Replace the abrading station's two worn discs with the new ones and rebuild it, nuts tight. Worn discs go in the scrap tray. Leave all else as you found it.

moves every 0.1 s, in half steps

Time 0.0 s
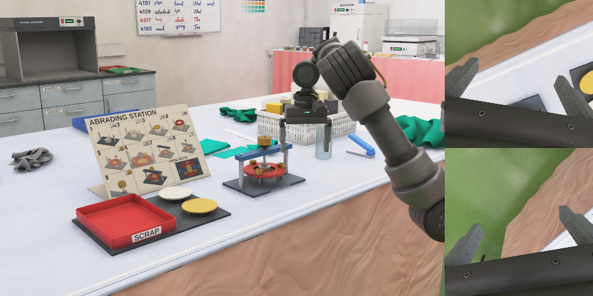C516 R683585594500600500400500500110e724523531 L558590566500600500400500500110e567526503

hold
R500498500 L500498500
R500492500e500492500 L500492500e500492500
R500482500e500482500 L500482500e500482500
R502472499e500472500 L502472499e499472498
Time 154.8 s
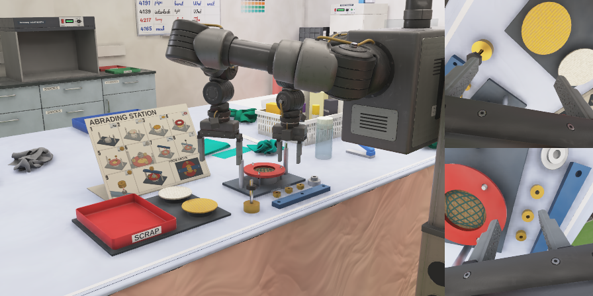C516 R558621639500600500592500460055e605526666 L498605593500600500407500537110e481513539

R417494512500602500500e450500457
R446496508500568500500e467502470
hold
R498498501501504502500
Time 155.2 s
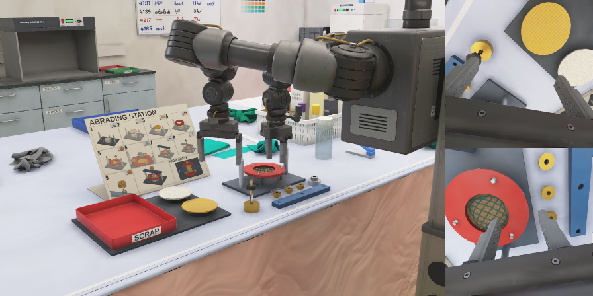C516 R546620641500600499562499422055e598526660 L498606592501600500407500537110e481513539

hold
hold
R500526500
R498550501
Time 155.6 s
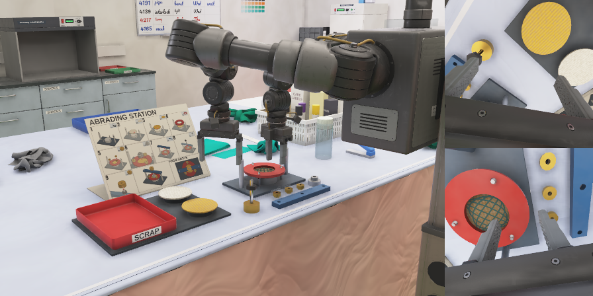C516 R546623641500600500562500422055e598527660 L498605592500600500407500537110e481513539

R500558500
R500546503
R501532502
R502522499
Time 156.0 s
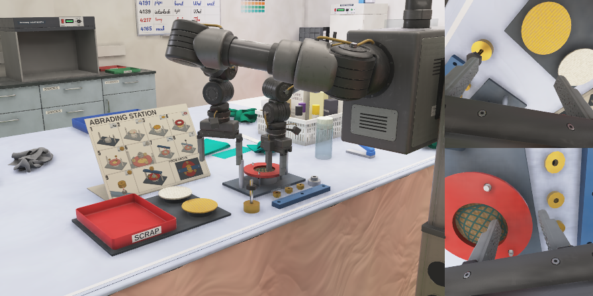C516 R546631641500600500563500422055e597534659 L498606593500600500407500537110e481513539

hold
R500504500
hold
R501500502500500500468
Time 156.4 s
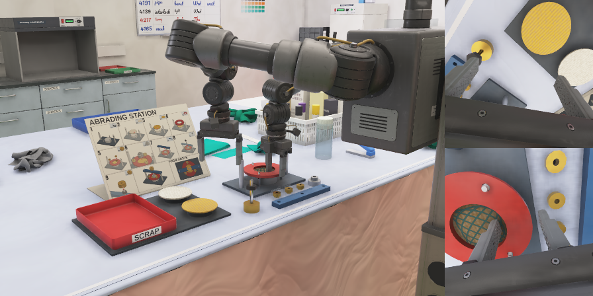C516 R546633641500600500563500422055e597535659 L498606593500600500407500537110e481513539

hold
hold
hold
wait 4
R500486500
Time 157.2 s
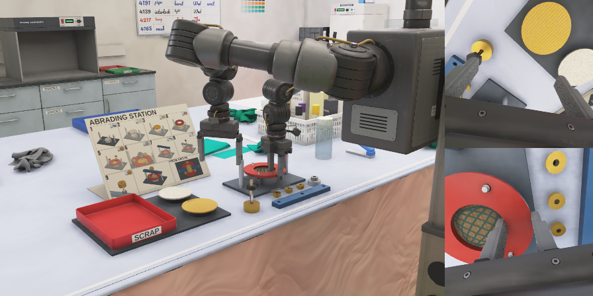C516 R546633641500600500563500422035e597535659 L498606593500600500407500537110e481513539

R500472500
R499450498
R500434497
R502414499e506434508 Le500502500
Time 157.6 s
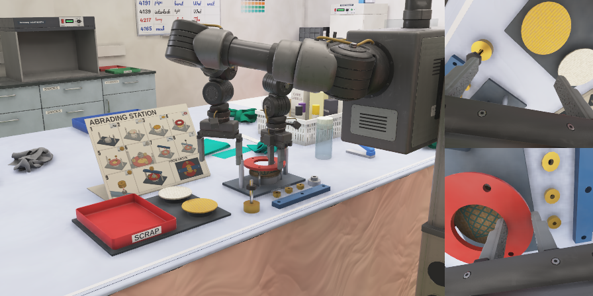C516 R546624641500600499563499422035e598530660 L498606593501600500407500537110e481513539

R506402501e508412504
R531406504e529408518
R559422506 L504500505
R588454511 L525498534
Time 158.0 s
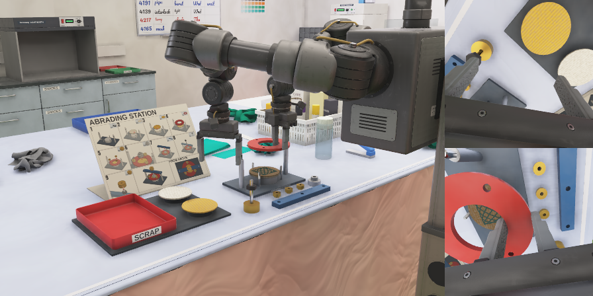C516 R552607641500600500563500422035e604514664 L498606593501600500407501537110e481513539

R605480513 L550496570
R615498516500500500500 L564498589
R615502516 L567498592e556488595
R614502515 L563498588e564478592
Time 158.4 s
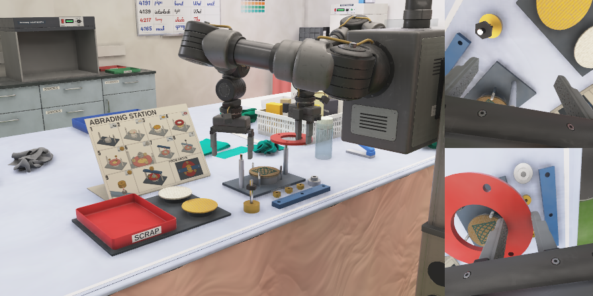C516 R573605644499600500562500422035e620512675 L509605608501600500407501537110e489513555

R616502511 L560496587
R614502509e589496536 L560498587
R606502511 L562498589
R567500510 L562498589
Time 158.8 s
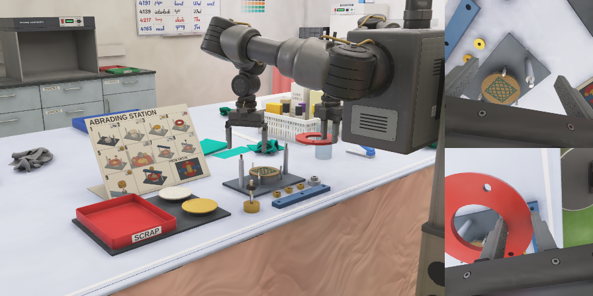C516 R593605646499600500563500422035e638512682 L520605624501600500407501537110e503512573

R528500504 L559502586
R502498499 L552520576
L540542560
L524566535
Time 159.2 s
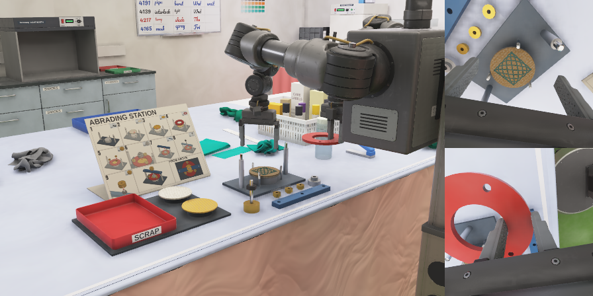C516 R599605647500600500563500422035e641512683 L532609642501600500407501537110e519518586

L510576513
L500554500501500502500
L499522498
hold
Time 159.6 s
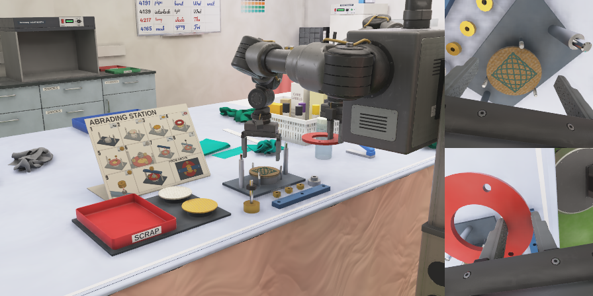C516 R599605647500600500563500422035e641512683 L533619644500600500407500537110e523525588

hold
hold
hold
L500532500
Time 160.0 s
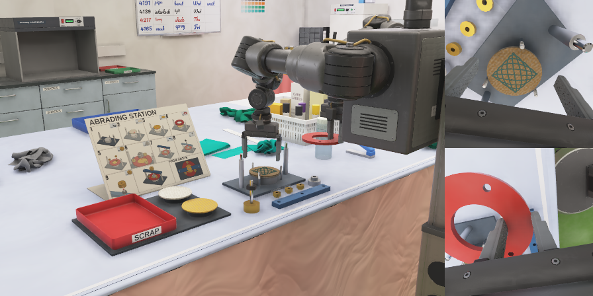C516 R599605647500600500563500422035e641512683 L534619644500600500407500537110e522526588

L500562500
L502574499
L500562500
L500544500
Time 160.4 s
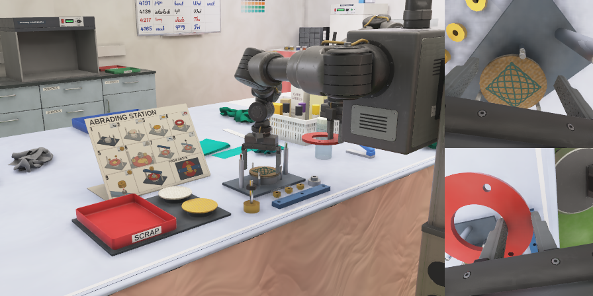C516 R599605647500600500563500422035e641512683 L534630644500600500407500537110e525535589

L502526503
L504510509
L507504512
L506500511
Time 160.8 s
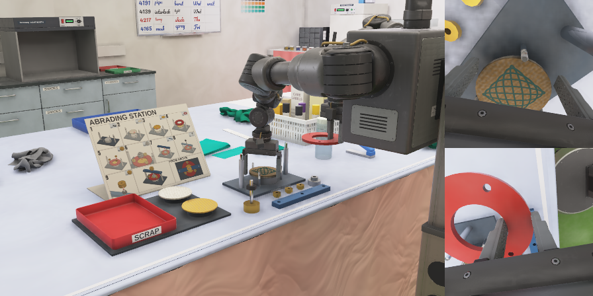C516 R599605647500600500563500422035e641512683 L534635645500600500407500537110e528538590

hold
hold
hold
L499498498500500500482
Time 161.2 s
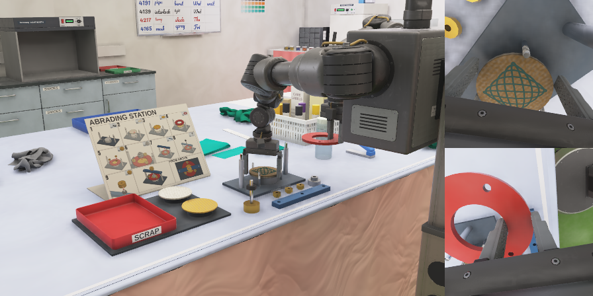C516 R599605647500600500563500422035e641512683 L535636646500600500407500537110e529538591

hold
hold
L500500500
hold
hold
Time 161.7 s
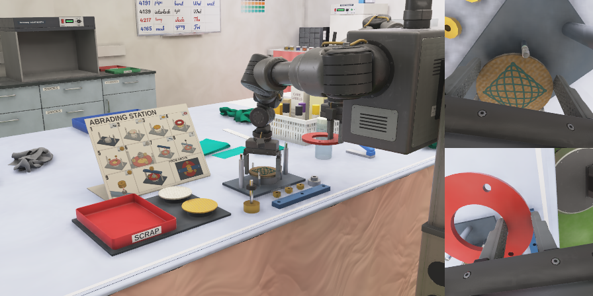C516 R599605647500600500563500422035e641512683 L535635646500600500407500537104e529538591

L500484500
L500468500
L500444500
L500426497
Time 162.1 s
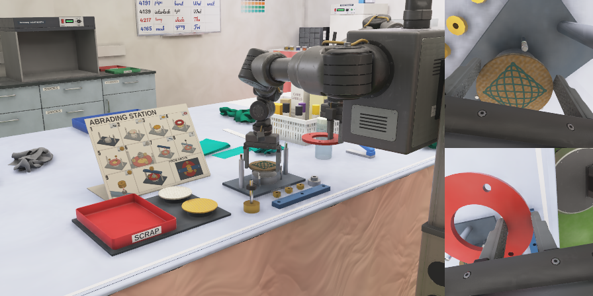C516 R599605647500600500563500422035e641512683 L535628646500600500407500537104e527534590

L500404500e484428495
L496394495e480418490
L482398483
L463414468
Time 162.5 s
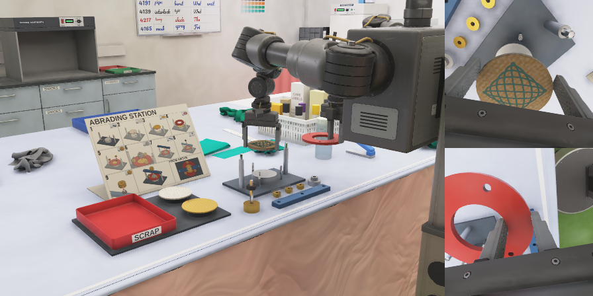C516 R599605647500600500563500422035e641512683 L533608644500600500407499537104e523519588

L432450443
L410480423
L397502413
L397504413e416486418
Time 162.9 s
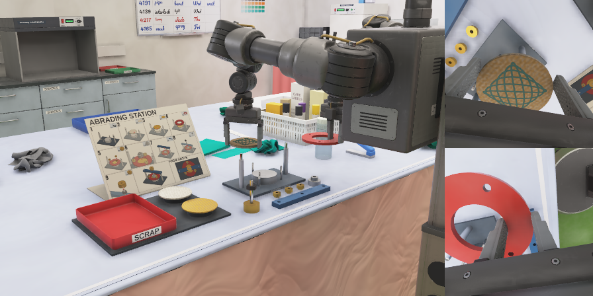C516 R599605647500600500563500422035e641512683 L517604632500600500407500537104e506514575

L400504413
L401504414
L400506413
L397512413
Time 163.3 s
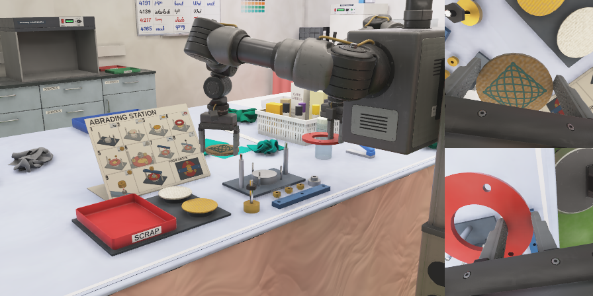C516 R599605647500600500563500422035e641512683 L494605612500600500407500537104e491512558

L397518413
L401522414e458504421
L401526414
L403526418
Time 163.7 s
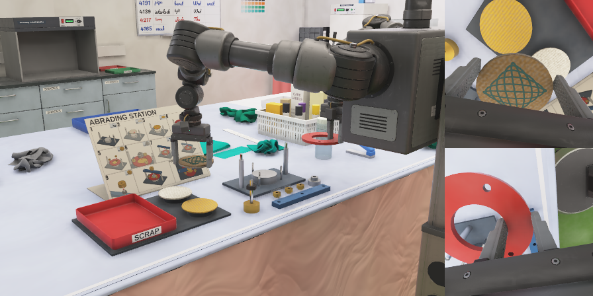C516 R599605647500600500563500422035e641512683 L476609597500600500407500537104e482514542

L402528416
L398528414
L399530416
L400530417
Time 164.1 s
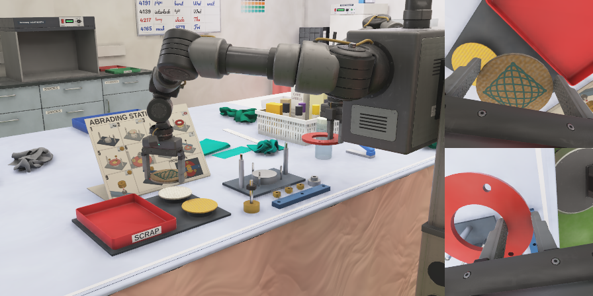C516 R599605647500600500563500422035e641512683 L456615580501600500407501537104e477518529

L402528416e486532458
L402528416e490544467
L402528416
L406528418
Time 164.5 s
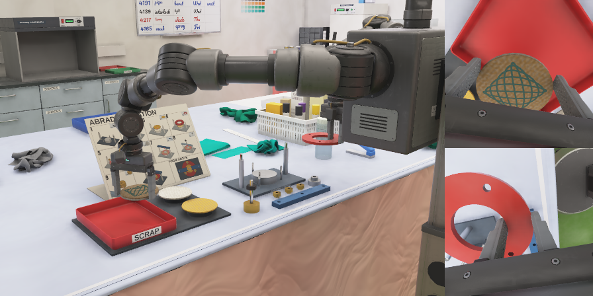C516 R599605647500600500563500422035e641512683 L434622562501600500407501537104e475526523

L436516448
L474506479
R503498500501500502500
hold
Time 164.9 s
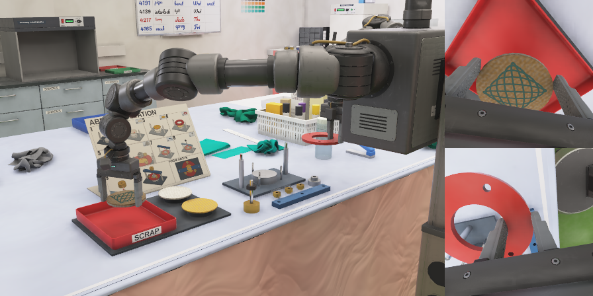C516 R599605647500600500563500422035e641512683 L428623557500600500407500537104e475529524

hold
hold
L501526502
L504552502
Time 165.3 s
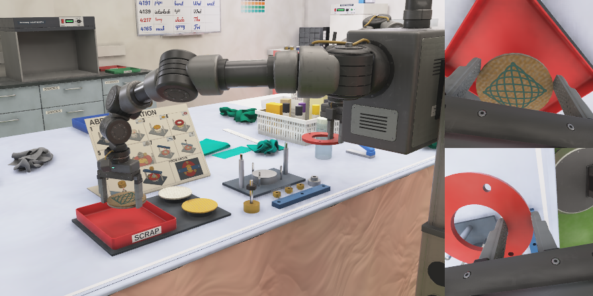C516 R599605646500600500563500422035e641512683 L428624557500600500407500537104e475530525

L506566501
L501560502
L503554500
R500498500 L501548502
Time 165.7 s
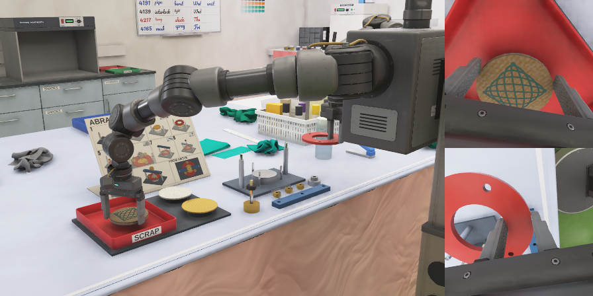C516 R599605647500600500563500422035e641512683 L429638558500600500407500537104e477540528

L502536499
L500524500
hold
L500502500501500502510
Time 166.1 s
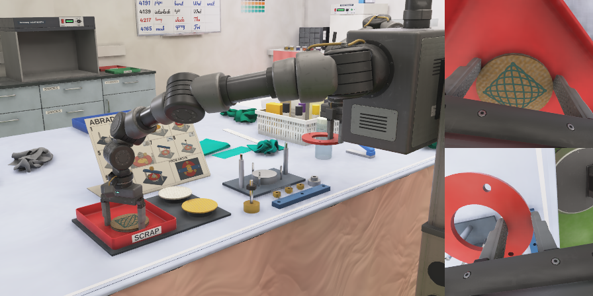C516 R599605647500600500563500422035e641512683 L429642558500600500407500537104e478544531

hold
L500500497500500500500
hold
hold
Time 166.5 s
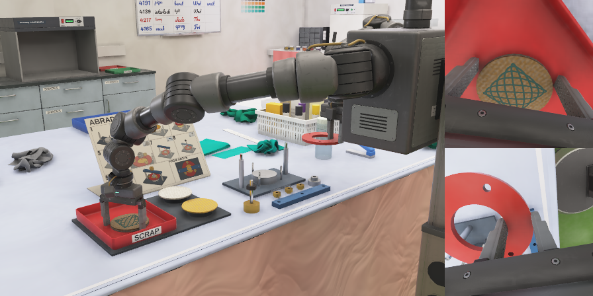C516 R599605647500600500563500422035e641512683 L429642557500600500407500537110e478544530

hold
hold
L498492494
L496480488
L494450489
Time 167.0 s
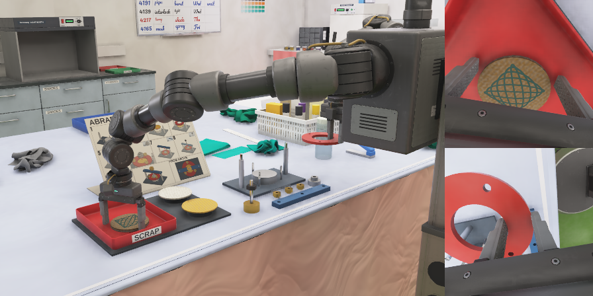C516 R599605647500600500563500422035e641512683 L428640556500600500407500537110e478543529

L500424497
L513418520
L528430544
L542458576
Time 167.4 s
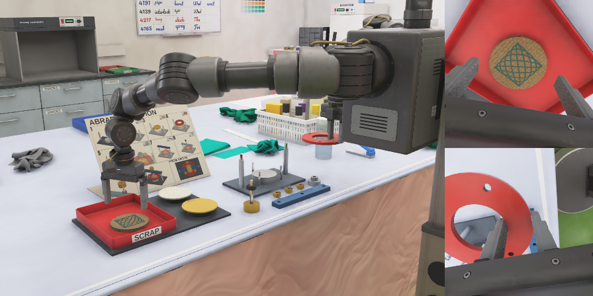C516 R599605646500600500563500422035e641512683 L431625561499600500407499537110e476532525

L553482598
L561498607
L562500606
L562500606
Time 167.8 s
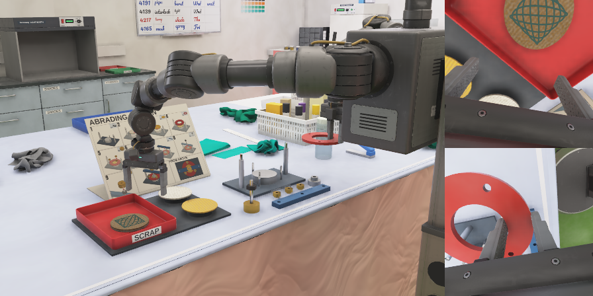C516 R599605647500600500563500422035e641512683 L443624583500600500407500537110e479531537

L562500606
L561500607
L559500601
L538500567
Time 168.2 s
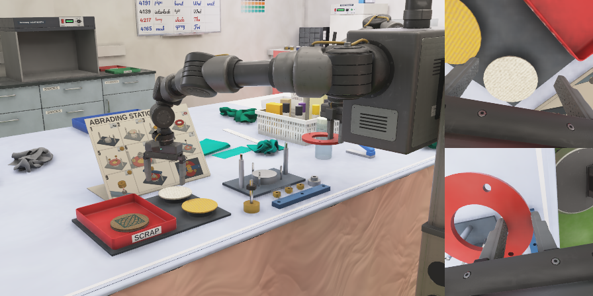C516 R599605647500600500563500422035e641512683 L454624601500600500407500537110e487533554

hold
hold
hold
hold
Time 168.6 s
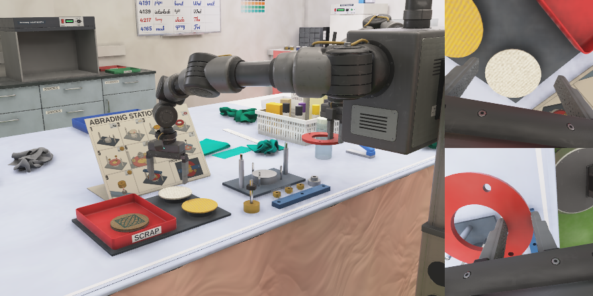C516 R599605646500600500563500422035e641512683 L456624604500600500407500537110e489534557

hold
hold
L501498502
hold
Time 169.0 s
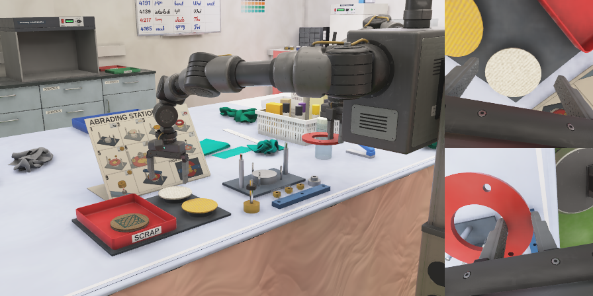C516 R599605647500600500563500422035e641512683 L456624605500600500407500537110e489534557

L502498499
hold
hold
hold
L501530502
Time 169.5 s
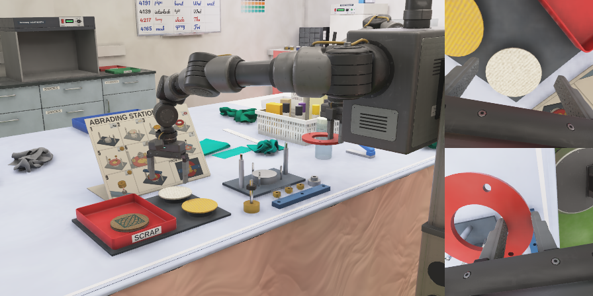C516 R599605647500600500563500422035e641512683 L456624605500600500407500537110e489534557

L504560502
L506570501
L501556502
L501538504
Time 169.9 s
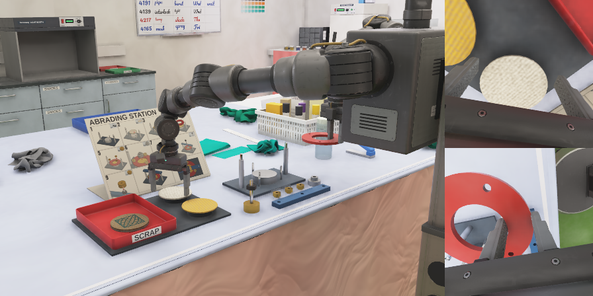C516 R599605647500600500563500422035e641512683 L456636605500600500407500537110e493543561

L502524503
L504510509
L505504514
hold
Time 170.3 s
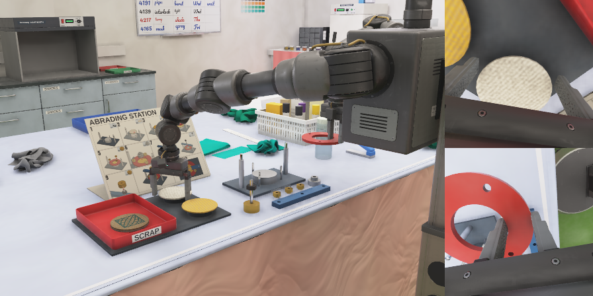C516 R599605647500600500563500422035e641512683 L457639607500600500407500537110e497546564

hold
hold
L500498500500500500482
hold
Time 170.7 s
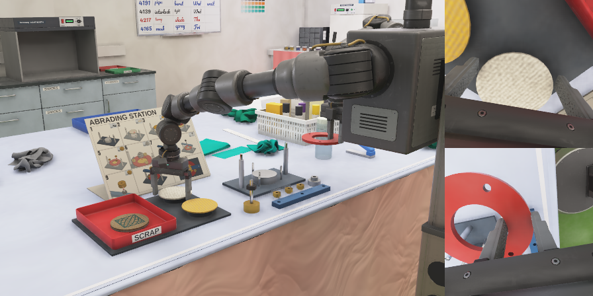C516 R599605647500600500563500422035e641512683 L457639607500600500407500537110e497546565

hold
hold
hold
hold
hold
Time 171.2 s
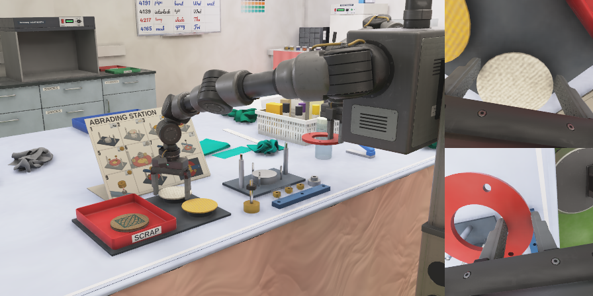C516 R599605647500600500563500422035e641512683 L457639608500600500407500537105e498547565

hold
hold
hold
L499502496
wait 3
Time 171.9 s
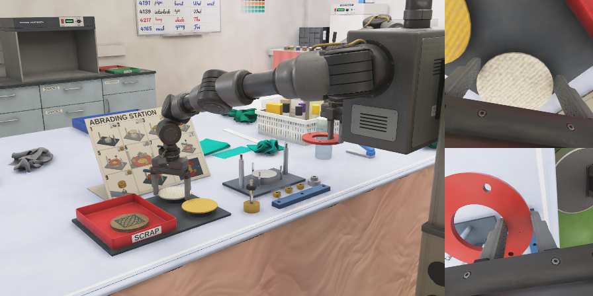C516 R599605647500600500563500422035e641512683 L457639607500600500407500537105e497546565

L499482498
L500460500
L504430502e467436472
L515414504
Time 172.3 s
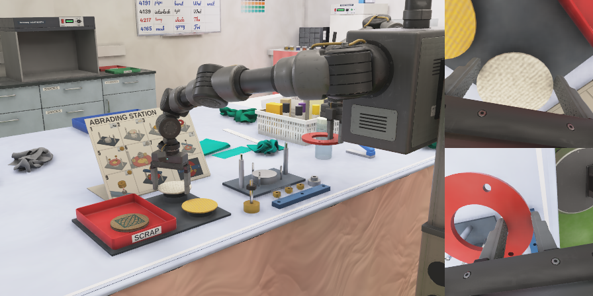C516 R599605647500600500563500422035e641512683 L457632608500600500407500537105e493540562

L540410517
L571416534
L592426546e502438506
L600434550e514438519
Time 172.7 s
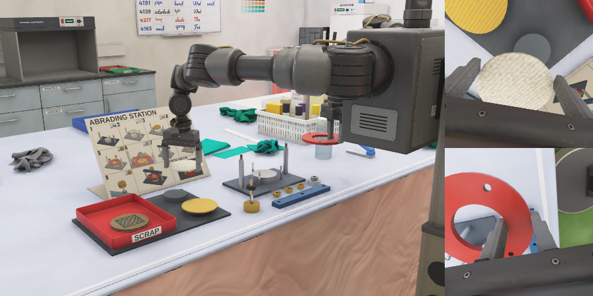C516 R599605647500600500563500422035e641512683 L469615613499600500407499537105e490526559

L607444552e526442531
L608454554e534456539
L611472554e538474544
L613482557e546480551
